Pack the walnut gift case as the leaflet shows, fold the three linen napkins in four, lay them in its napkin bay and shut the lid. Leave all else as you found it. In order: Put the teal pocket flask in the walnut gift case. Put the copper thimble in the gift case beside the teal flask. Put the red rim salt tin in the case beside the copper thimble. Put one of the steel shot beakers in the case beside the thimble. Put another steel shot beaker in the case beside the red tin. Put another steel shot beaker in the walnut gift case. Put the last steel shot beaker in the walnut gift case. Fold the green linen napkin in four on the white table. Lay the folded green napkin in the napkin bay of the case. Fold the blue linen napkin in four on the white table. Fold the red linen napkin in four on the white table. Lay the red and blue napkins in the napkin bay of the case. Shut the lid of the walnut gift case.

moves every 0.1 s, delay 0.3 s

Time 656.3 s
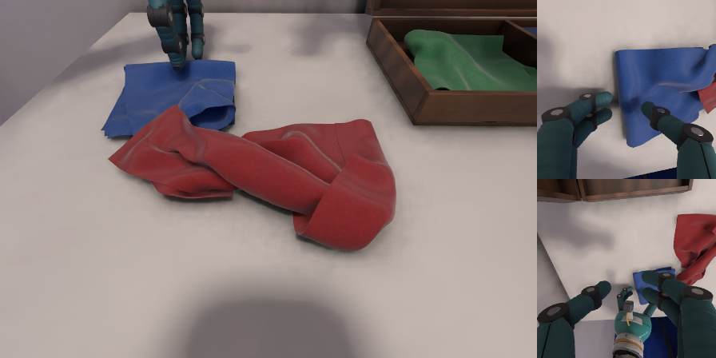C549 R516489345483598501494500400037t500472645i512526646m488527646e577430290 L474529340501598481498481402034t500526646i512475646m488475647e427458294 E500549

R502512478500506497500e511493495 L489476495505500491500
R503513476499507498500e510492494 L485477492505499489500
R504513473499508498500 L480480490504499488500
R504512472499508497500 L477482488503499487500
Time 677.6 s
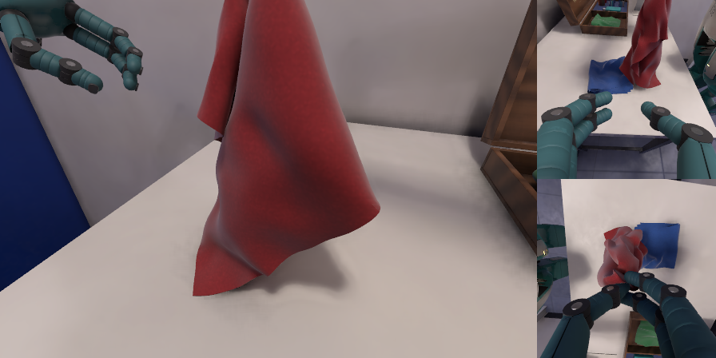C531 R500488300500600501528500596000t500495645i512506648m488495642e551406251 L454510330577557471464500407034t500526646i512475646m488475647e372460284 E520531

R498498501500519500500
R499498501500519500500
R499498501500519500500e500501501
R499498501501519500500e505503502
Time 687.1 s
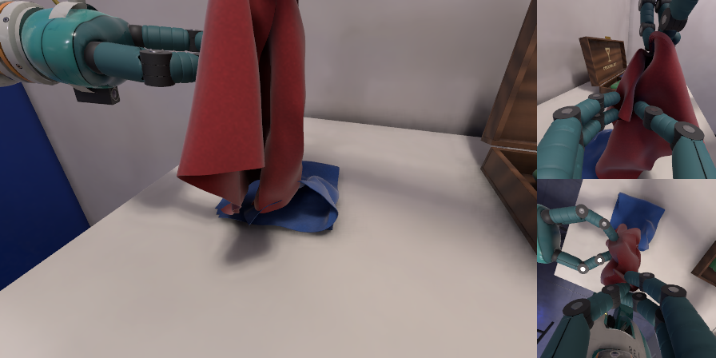C531 R499485302500600500599500515000t500496645i512506648m488495642e550406252 L489505312600508497497500400013t500516646i512486647m488486647e371503269 E520531

Lt500495500i500506500m500506500
Lt500495500i500506499m500506499
Lt500494500i500507499m500507499
Lt500498499i500503499m500503499
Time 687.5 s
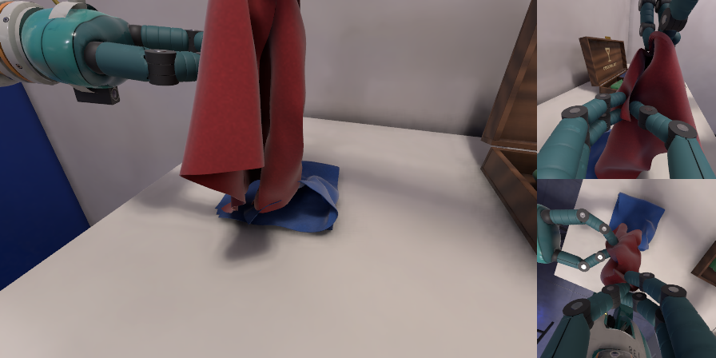C531 R499485302500600500599500515000t500496645i512506648m488495642e550406252 L489505312600508497497500400000t500510646i512493647m488493647e371503269 E520531

Lt500488494i500510495m500511495
Lt500478488i500518491m500518491
Lt500472484i500522488m500523488
hold
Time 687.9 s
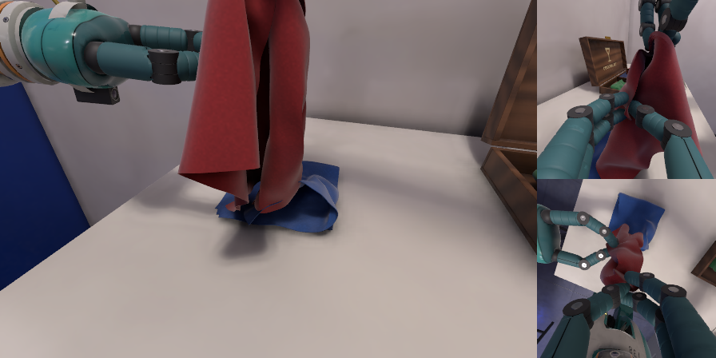C531 R499485302500600500599500515000t500496645i512506648m488495642e550406252 L489505312600508497497500400000t500510647i512495648m488494648e371503269 E520531

hold
hold
hold
hold
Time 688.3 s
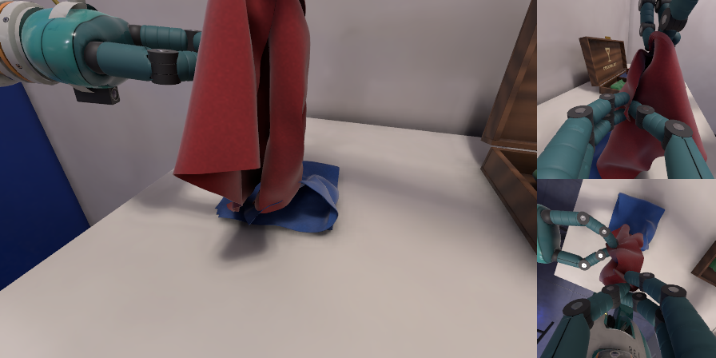C531 R499485302500600500599500515000t500496645i512506648m488495642e550406252 L489505312600508497497500400000t500509646i512496647m488495648e371503269 E520531

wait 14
R501501499501499500500
R502502498502497500500
R504503497502495500500
R504504495503494501500
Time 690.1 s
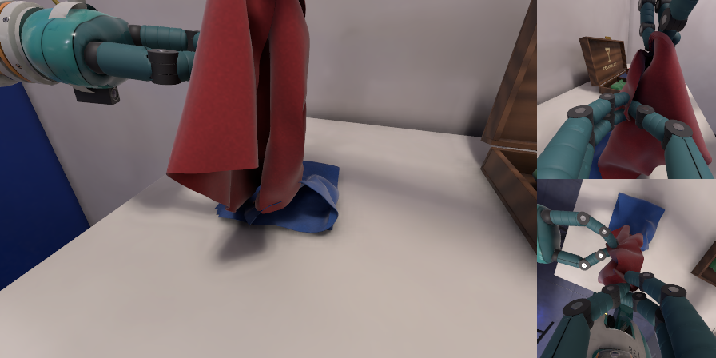C531 R499485302500600501599500516000t500496645i512506648m488495642e550406252 L489505312600508497497500400000t500509646i512496647m488495648e371503269 E520531

R505505495503493501500
R505505495503492501500
R504506495504493501500
R504506495504493502500
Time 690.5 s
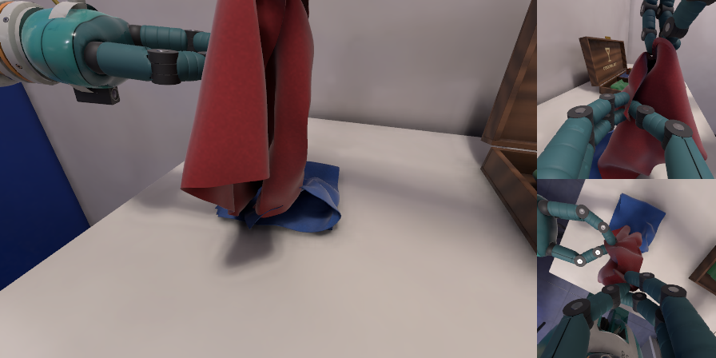C531 R500486300499600505597500524000t500496645i512506648m488495642e553405250 L489505312600508497497500400000t500509646i512496647m488495648e371503269 E520531

R504507495504493502500
R504508496504493502500
R503508497505494502500
R503508497505494503500
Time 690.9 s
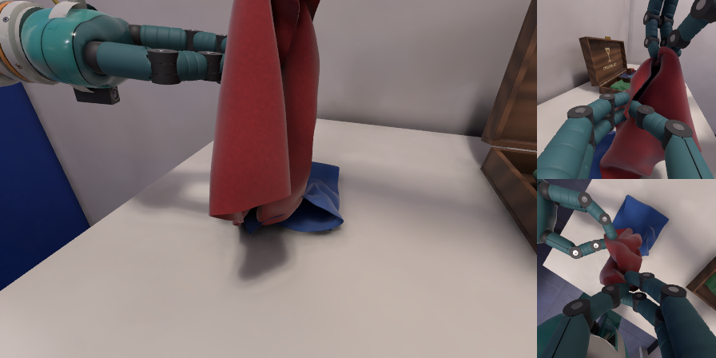C531 R502489298496599510594500535000t500496645i512506648m488495642e558404248 L489505312600508497497500400000t500509646i512496647m488495648e371503269 E520531

R503508497505494503500
R504508497505494502500e506497495
R504508497504494502500
R503508496504494503500
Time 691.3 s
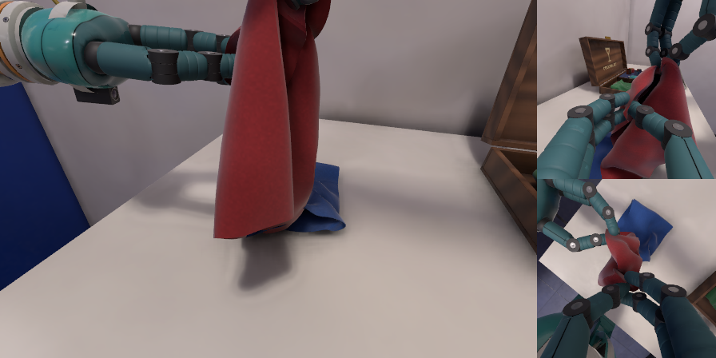C531 R504493297491598517590501543000t500496645i512506648m488495642e563404247 L489505312600508497497500400000t500508646i512496647m488496647e371503269 E520531

R503508497505494503500
R503508497505494502500
R502506498503495502500
R501504498502497501500
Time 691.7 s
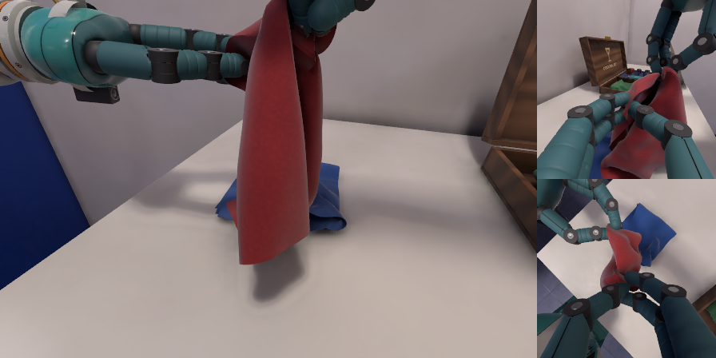C531 R505496296486596523586501551000t500496645i512506648m488495642e566403245 L489505312600508497497500400000t500508646i512496647m488496647e371503269 E520531

R501502499
hold
hold
hold
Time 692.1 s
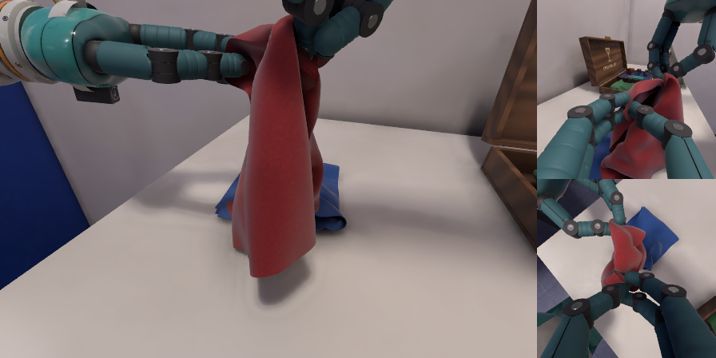C531 R505498295483595526583500555000t500496645i512506648m488495642e567403244 L489505312600508497497500400000t500508646i512496647m488496647e371503269 E520531

hold
R500500500500499501500t500517490i500482491m500497498
R501500500501499501500t500501496i500498496m500511502
Rt500485500i500514498m500525504
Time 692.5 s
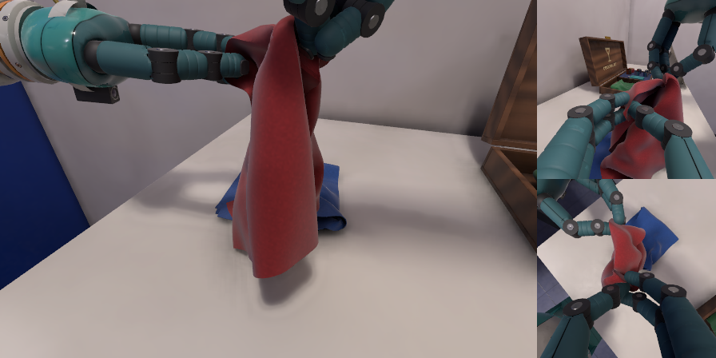C531 R506498295483595526583500555000t500496645i512506648m488495642e567403244 L489505312600508497497500400000t500508646i512496647m488496647e371503269 E520531

R501500499501499500500t500480501i500518499
Rt500477503i500520501
R501500500501499501500t500488501i500511501m500513502
R501500500501499501500t500496500i500504500
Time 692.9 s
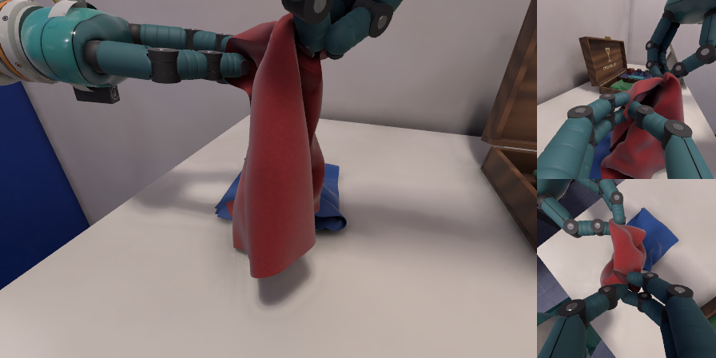C531 R506498295482595527583500556013t500484644i512515646m488512645e568403244 L489505312600508497497500400000t500508646i512496647m488496647e371503269 E520531

R501500499
R501500499501499500500t500501500i500499500
R501500500501499501500
hold
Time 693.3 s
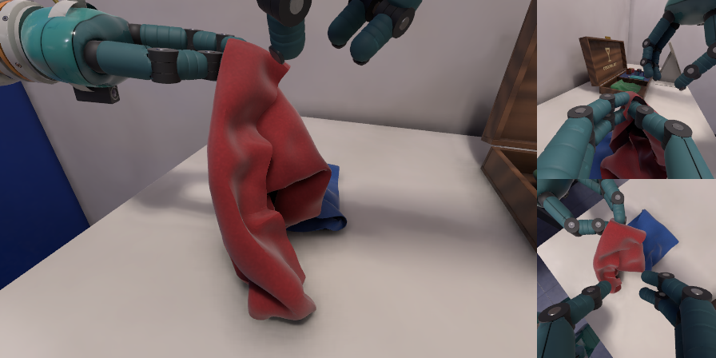C531 R506498295481594528582500558035t500473645i512526646m488524647e569403244 L489505312600508497497500400000t500508646i512496647m488496647e371503269 E520531

hold
hold
hold
hold
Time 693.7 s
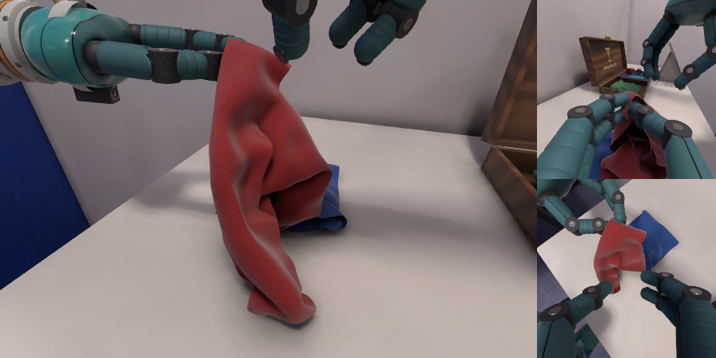C531 R507498295480594528581500558034t500474645i512525646m488525647e570403243 L489505312600508497497500400000t500508646i512496647m488496647e371503269 E520531

hold
hold
R501499499501499500500
R503497498501498501500
R505495498503496503500
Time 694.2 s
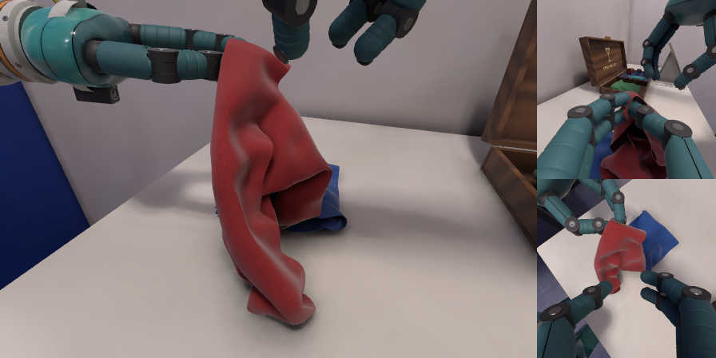C531 R506498295480594528581500558034t500474645i512525646m488525647e570403243 L489505312600508497497500400000t500508646i512496647m488496647e371503269 E520531

R507494497504495504500
R508493497504494504500
R508493497504494504500
R508492497505494504500
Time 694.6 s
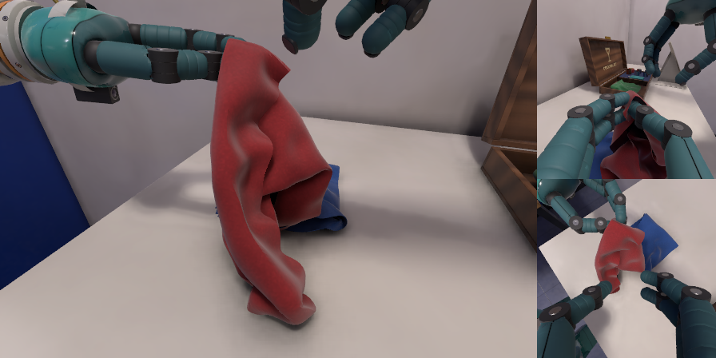C531 R508496294475592531578500562034t500474645i512525646m488525647e575403240 L489505312600508497497500400000t500508646i512496647m488496647e371503269 E520531

R509492496505494504500
R509495496505494505500e520504487
R510497498505494506500
R511501498505493507500
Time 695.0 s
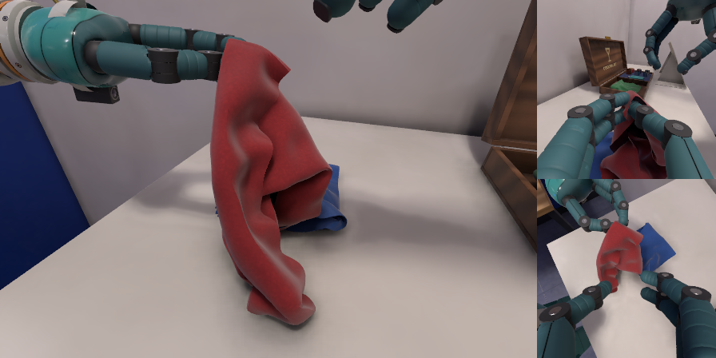C531 R512493293467588535572500569034t500474645i512525646m488525647e584405235 L489505312600508497497500400000t500508646i512496647m488496647e371503269 E520531

R513505499505493507500
R514508500505493508500
R514510500505493508500
R514511499505493509500
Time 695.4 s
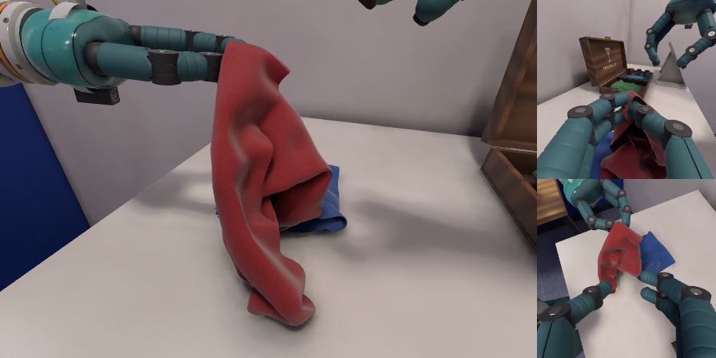C531 R517493292455581538565501576034t500474645i512525646m488525647e595411231 L489505312600508497497500400000t500508646i512496647m488496647e371504269 E520531

R514511500505493509500
R515511500505493509500
R515511501505493508500
R515511501505493508500
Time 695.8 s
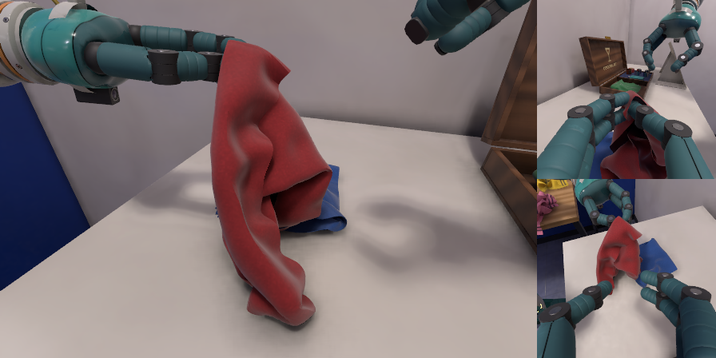C531 R522498292441572538556502583034t500474645i512525646m488525647e608424227 L489505312600508497497500400000t500508646i512496647m488496647e371503269 E520531

R514511500506492509500
R514512500506492509500
R515512500505493508500
R513511501505494507500
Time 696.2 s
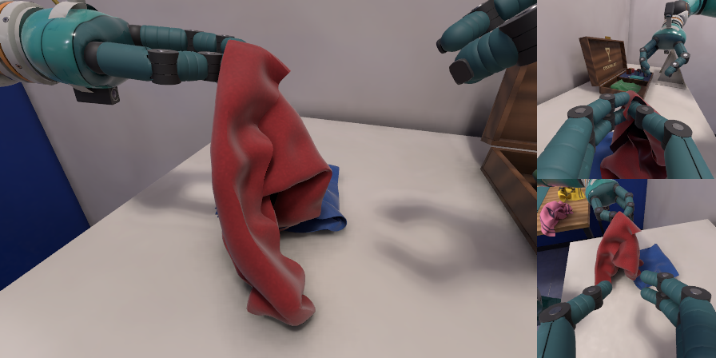C531 R529502292429561536547502588034t500474645i512525646m488525647e619443220 L489505312600508497497500400000t500508646i512496647m488496647e371503269 E520531

R511509501505494507500
R508506500503496505500
R505504500502498503500
hold
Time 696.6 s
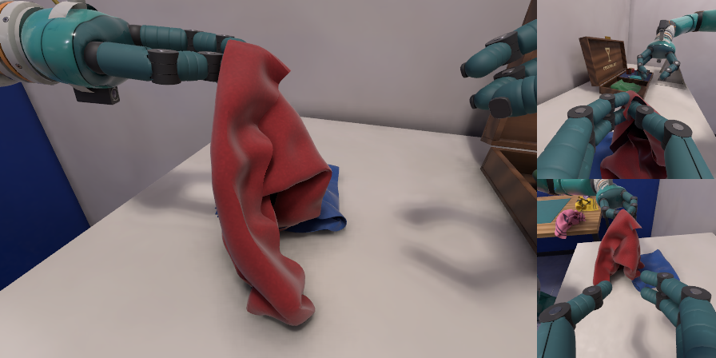C531 R534506292420550533538500592034t500474645i512525646m488525647e624459215 L489505312600508497497500400000t500508646i512496647m488496647e371503269 E520531

R500501500
hold
hold
hold
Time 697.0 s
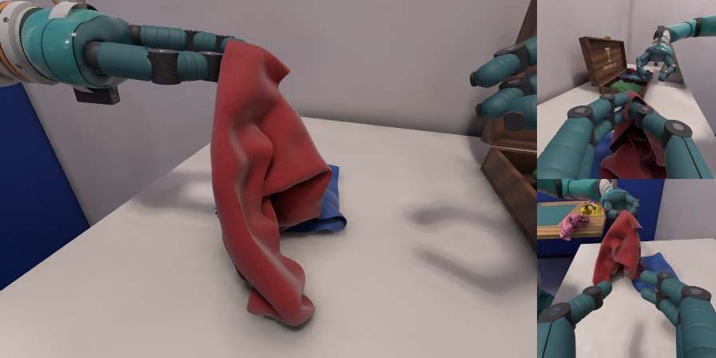C531 R535507292418547532536500593034t500474645i512525646m488525647e624463214 L489505312600508497497500400000t500508646i512496647m488496647e371503269 E520531

R500499501500499501500 L500499500501501500500
R499498501 L500499500502502499500
R499497503500498501500 L500498500503504498500
R499496504500497501500 L500497500504506498500
R498495505500496501500 L501497500506507498500
R498494506501496501500 L502497500506508497500
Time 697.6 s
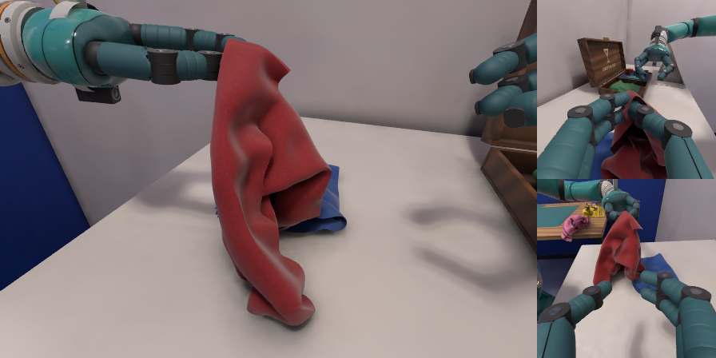C531 R535506292417546531535500594034t500474645i512525646m488525647e624463214 L489505312600507494494502400000t500508646i512496647m488496647e372505269 E520531

R498494506501496502500 L501497499506508497500
R498494506501496502500e498510507 L501496499506508497500
R498494506500496502500e497511507 L501496500506508497500
R498495506500496501500e497510507 L501496500506508497500
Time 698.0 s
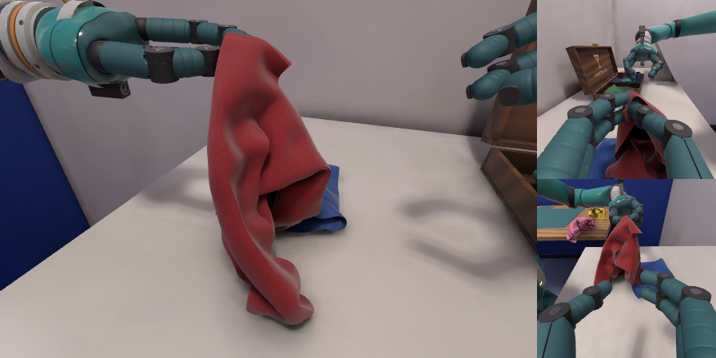C531 R534504295414544526529500596034t500474645i512525646m488525647e623465217 L490503311599504483483512402000t500508646i512496647m488496647e376509272 E520531

R498493506501496501500e497509507 L501496499506508498500
R498495505500496502500e497510507 L501498499506508498500
R499494505500497502500 L501497500506508497500
R498494506501497501500 L501496500506508497500
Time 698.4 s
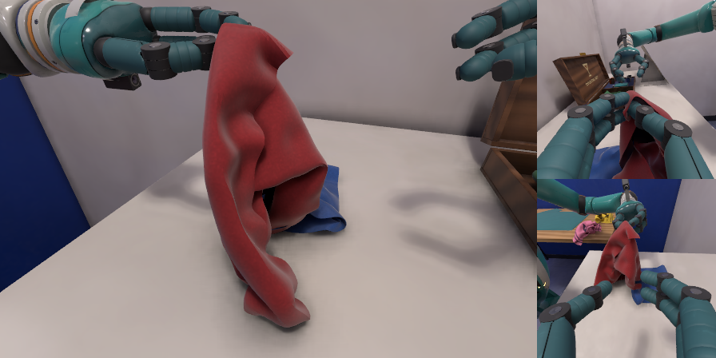C531 R533502297412542521523500597034t500474645i512525646m488525647e622470221 L490502311596502472472521406000t500508646i512496647m488496647e380511275 E520531

R498495506501496501500 L501497500506508497500
R498494506501496502500e495508510 L501496500506508497500
R498494506500496502500e495511509 L501496500506508497500
R498496505500496502500e494511510 L501497500506508498500
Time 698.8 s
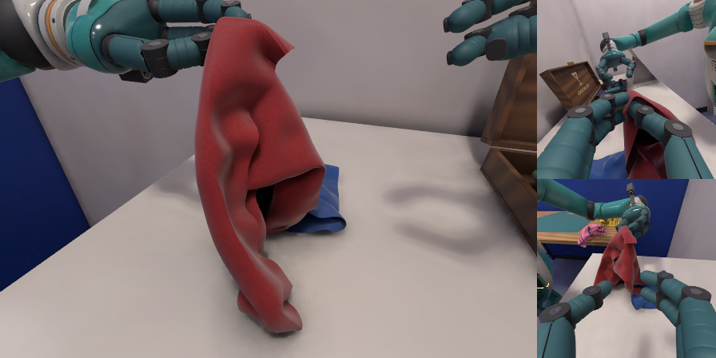C531 R533499299410540517518499598034t500474645i512525646m488525647e620472224 L490500310592501461463531413000t500508646i512496647m488496647e385512280 E520531

R499496506500496502500 L502496500506508498500
R500495506500496501500 L503495500506508497500
R499494506501496501500 L502496499506508497500t500474485
R497494505501496502500e493507510 L500496499506507497500
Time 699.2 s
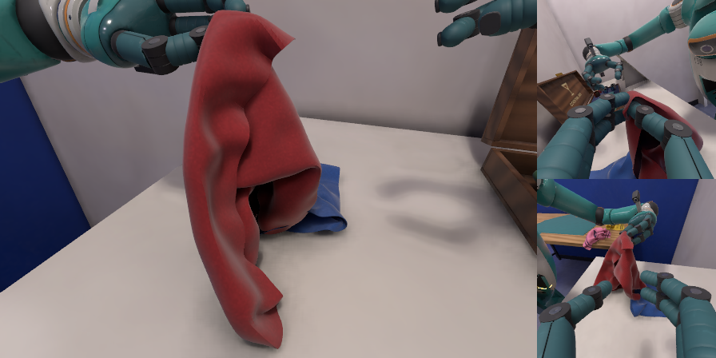C531 R532497302408537511512499599034t500474645i512525646m488525647e618476228 L491499310587502450454540421000t500508646i512496647m488496647e391512284 E520531

R497494506500496502500e493509510 L501496499506507497500
R498494506500496501500e493508510 L502496500506508497500
R498494506501497501500 L501497500506508498500
R498495505501497501500 L501496500506506498500
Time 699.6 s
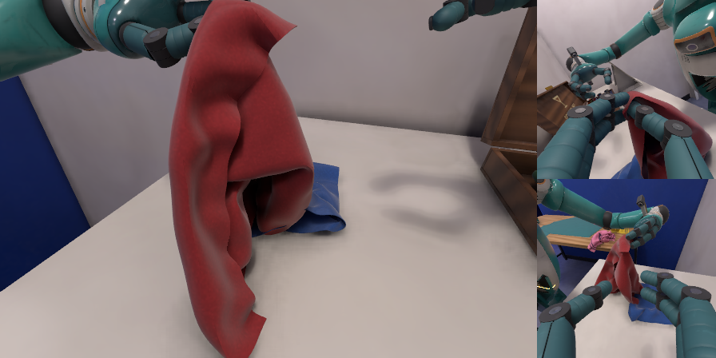C531 R531494304406535506506499600034t500474645i512525646m488525647e615478233 L491497309581502441448549430000t500508646i512496647m488496647e396511288 E520531

R499496503500498501500 L501497499504505498500
R499498502500499501500 L500499500502503499500
L500500500
R500500500500499500500
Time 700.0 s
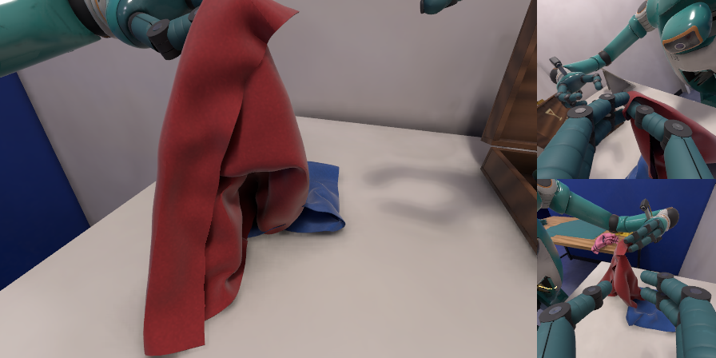C531 R530491306406533502501498600034t500474645i512525646m488525647e613479236 L491495309575505434443556440000t500508646i512496647m488496647e400510292 E520531

hold
hold
hold
hold
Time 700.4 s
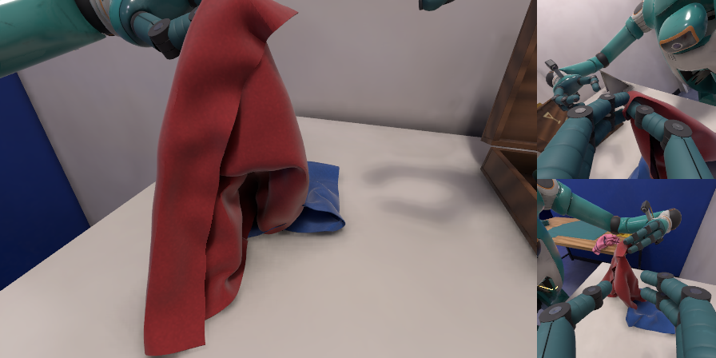C531 R530491306406533501500498600034t500474645i512525646m488525647e612479237 L491495309574505433443557441000t500508646i512496647m488496647e400510292 E520531

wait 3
Re502491500
Re503482500
R500500500e503479500
Re502479500
Re501479501
R500500500e500479501
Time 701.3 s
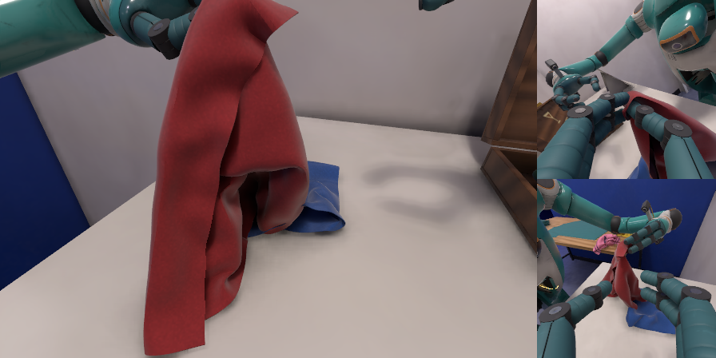C531 R530491306406533501500498600034t500474645i512525646m488525647e613473237 L491495309574505433443557441000t500508646i512496647m488496647e400509292 E520532

Re500486501
hold
hold
hold
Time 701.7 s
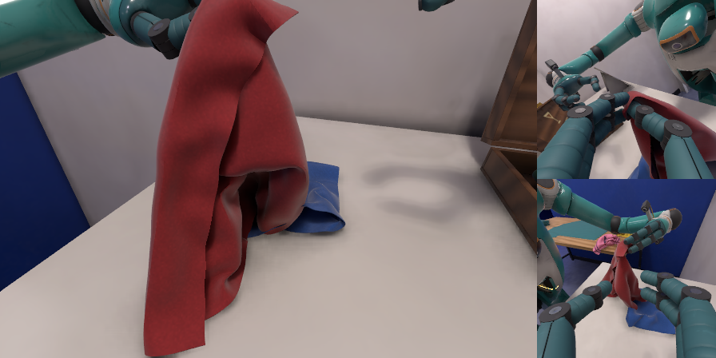C531 R530491306406533501500498600034t500474645i512525646m488525647e613465237 L491495309574505433443557441000t500508646i512496647m488496647e400510292 E520531

hold
hold
hold
hold
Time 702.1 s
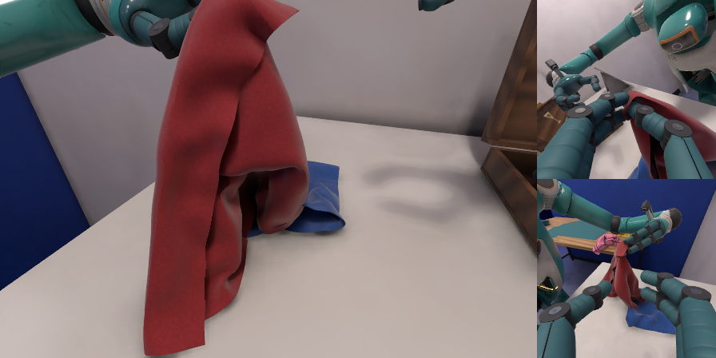C531 R530491306406533501500498600034t500474645i512525646m488525647e613465237 L491495309574505433443557441000t500508646i512496647m488496647e400510292 E520531

R497500500499501500500t500503500i500497500m500497500 L499500500
R493500500497502500500t500505499i500496499m500496499e499504500 L498500501
R487501500495504499500t500502500i500498500m500498500e499506501 L495500502
R483501501494506499500t500506499i500495499m500495499e498507502 L493501503
R480502501493506499500t500499500i500501500m500501500e498507504 L491501503
R478500501493506499500t500499501i500501501m500501501e497505505 L491499503
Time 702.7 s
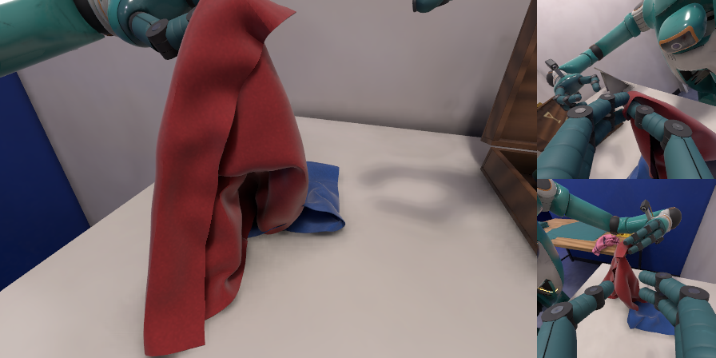C531 R527491306406534503504502600028t500477645i512522646m488522646e613466238 L490495309574505433443557441000t500508646i512496647m488496647e400509292 E520531

R478501501493507499500e496505506 L492501503
R478499501493507499500e495503505 L492500504
R478500501492507499500e494503507 L491501503
R478501501492507499500e494502508 L491501503
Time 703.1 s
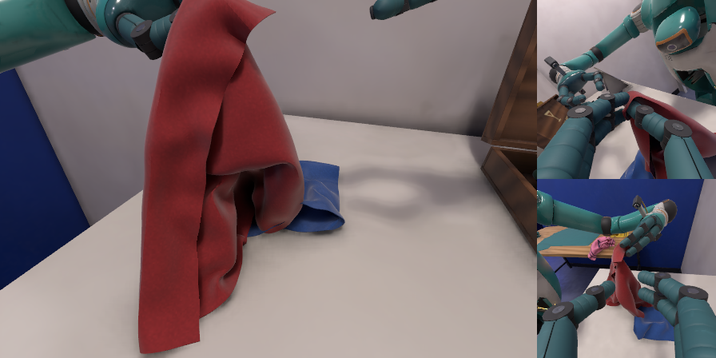C531 R518492307407536508513512598028t500477645i512522647m488522647e612469240 L486495311574505433443557441000t500508646i512496647m488496647e398509292 E520532

R479502501493507499500e494501508 L491501504
R478500501493506499500 L492500504
R478500501493506499500 L492501503
R478501501492507499500 L491501503
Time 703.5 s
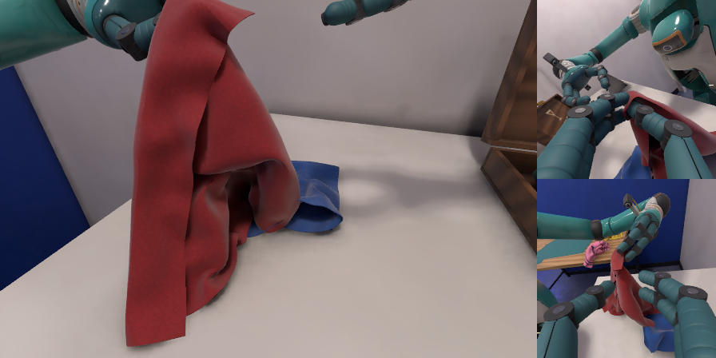C531 R509492308409538513523523594029t500477646i512522647m488523647e609470243 L482496312574505433443557441000t500508646i512496647m488496647e397508291 E520532

R479501501493507499500 L491500503
R481501501494506499500 L492500503e496495500
R486501500495504499500 L495501502
R491500500496503500500 L497500501
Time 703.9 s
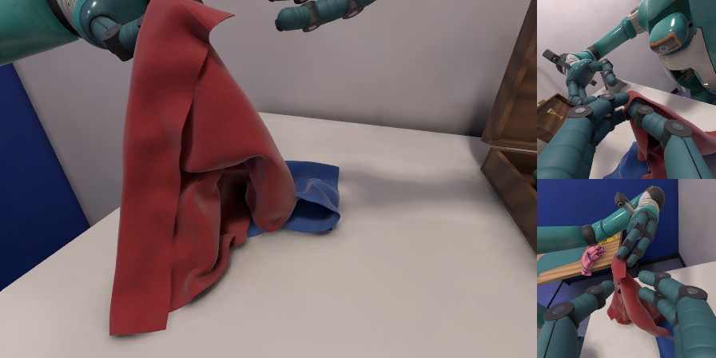C531 R499493309411541517533533589029t500477646i512522647m488523647e605464248 L479496314574505433443557441000t500508646i512496647m488496647e395507291 E520531

R496501500
hold
hold
hold
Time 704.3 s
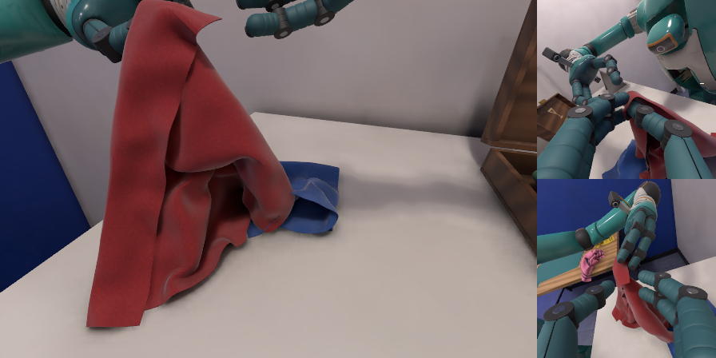C531 R495493309412543519537538585029t500477646i512522647m488523647e603461250 L477497314574505433443557441000t500508646i512496647m488496647e394507291 E520531

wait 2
R498501501
R496502501
R493503501
R492504501
R492504501
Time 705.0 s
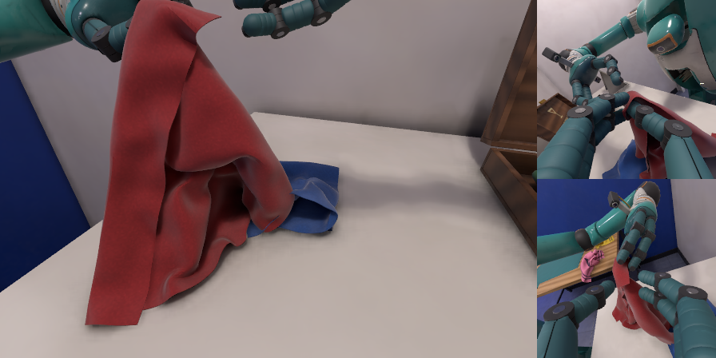C531 R494494309412543519537538585029t500477646i512522647m488523647e602461250 L477496314574505433443557441000t500508646i512496647m488496647e394507291 E520531

R492504501
R492504501
R493504501
R494503501
